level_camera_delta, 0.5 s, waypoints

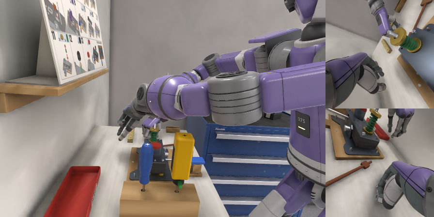R -21 407 886, 0 100 0, -72 0 -70, 0, tips 17 36 106, 19 52 108, 7 44 67, -10 41 60. L -127 305 696, -49 87 -8, 17 0 -99, 20, tips 15 -29 125, 24 -64 126, 6 -64 125, -10 -40 66. Base. Camera 403, 2 26 96, 100 -9 0

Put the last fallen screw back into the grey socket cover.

R500500500500500500509t500494501i498511500m500500504r500499505 L500500500500500500499t500500500i500500500m500500500r500500500
